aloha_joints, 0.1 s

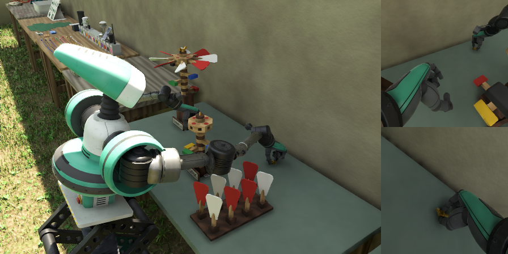R joints 91 10 -86 36 -120 49 -143, 771 -115 755, 0 0 -100, 100 -3 0, 5, tips 15 33 124, 15 62 125, 7 44 67, -10 41 60, -21 41 54. L joints 54 64 -38 121 62 -63 56, 536 169 874, 0 -42 -91, -100 1 0, 25, tips 16 -19 107, 16 -75 108, 6 -44 74, -10 -41 66, -21 -40 59. Torso joints 160. Base. Camera -198 -976 1629, 46 75 -48, 84 -54 -3
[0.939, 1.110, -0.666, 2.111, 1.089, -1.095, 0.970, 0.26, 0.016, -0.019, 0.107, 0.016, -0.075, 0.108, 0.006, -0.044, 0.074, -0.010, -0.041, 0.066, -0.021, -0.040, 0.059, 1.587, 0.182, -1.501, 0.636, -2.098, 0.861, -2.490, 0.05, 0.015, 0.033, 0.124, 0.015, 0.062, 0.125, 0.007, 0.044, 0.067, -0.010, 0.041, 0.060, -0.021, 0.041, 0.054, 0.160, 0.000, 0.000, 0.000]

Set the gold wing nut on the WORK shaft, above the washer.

[0.938, 1.111, -0.665, 2.113, 1.089, -1.095, 0.971, 0.26, 0.016, -0.019, 0.107, 0.016, -0.074, 0.108, 0.006, -0.044, 0.074, -0.010, -0.041, 0.066, -0.021, -0.040, 0.059, 1.616, 0.237, -1.505, 0.749, -2.106, 0.910, -2.451, 0.00, 0.016, 0.038, 0.123, 0.016, 0.057, 0.124, 0.007, 0.044, 0.067, -0.010, 0.041, 0.059, -0.021, 0.041, 0.054, 0.160, 0.000, 0.000, 0.000]
